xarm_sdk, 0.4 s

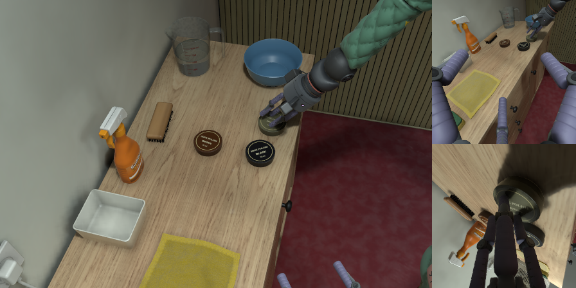R 518 -478 843, 64 3 -77, -77 -3 -64, 31. L 436 39 1032, 44 -89 -14, -84 -46 28, 102. Camera 497 331 1754, 13 -61 -78, -99 -14 -6
right.set_servo_cartesian([517.7, -478.4, 843.4, -140.0, 0.0, -87.8])
right.set_gripper_position(262)
left.set_servo_cartesian([436.5, 38.8, 1032.0, 115.7, -71.7, 1.6])
left.set_gripper_position(850)

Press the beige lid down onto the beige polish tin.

right.set_servo_cartesian([492.2, -480.1, 902.4, -141.0, -0.1, -87.8])
right.set_gripper_position(599)
left.set_servo_cartesian([436.1, 37.2, 1032.9, 115.8, -71.8, 1.5])
